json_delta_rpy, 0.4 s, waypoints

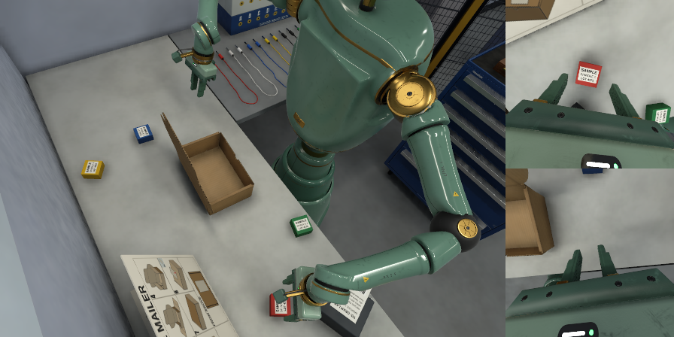R 407 -260 160, 21 3 -98, 18 -98 0, 30. L 473 463 95, 21 -13 -97, -50 -87 1, 78. Base. Camera 697 507 945, -33 -43 -84, -87 48 10

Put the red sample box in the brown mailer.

{"right": {"position": {"x": 0.0, "y": 0.1, "z": -0.3}}, "left": {"position": {"x": 0.5, "y": 2.1, "z": -26.1}, "rotation": {"roll": 0.2, "pitch": -0.1, "yaw": 0.0}, "grip": 0.75}, "base": {"forward": 0.1, "left": 0.0, "turn_left": 0.0}}
